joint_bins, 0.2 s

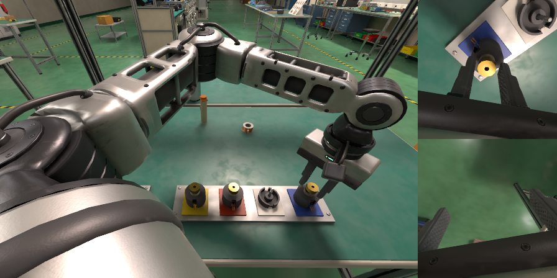R joints 41 107 -6 114 -61 116 -145, 250 -420 282, 0 1 -100, 20 98 1, 110. L joints 97 28 -98 103 95 -84 70, 416 72 73, 0 0 -100, 8 100 0, 32. Torso joints 324. Base. Head 49 41. Camera 96 63 405, 50 56 -66, 75 -66 0

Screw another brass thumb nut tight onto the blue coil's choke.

131 128 124 129 127 127 128 255 128 128 126 128 128 130 212 73 130 128 128 128 128 128
